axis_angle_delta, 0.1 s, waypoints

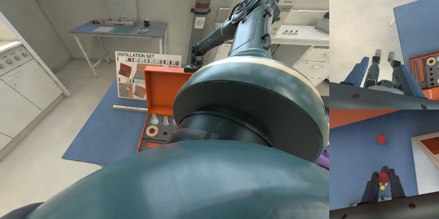R 262 -645 115, -11 17 -98, 88 47 -1, 20. L 360 103 433, 9 1 -100, 0 -100 -1, 60. Base. Head -55 50. Camera 74 -63 571, 37 -53 -77, -82 -57 0

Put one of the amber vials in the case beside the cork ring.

right position: -0.1 0.2 3.5; rotation: 0.66 0.55 -0.51 0.6; gripper: 1.6
left position: 0.0 0.0 0.1; rotation: 0.41 -0.91 0.02 0.6
base: 0.0 0.0 0.0
head: 0.4 -0.1
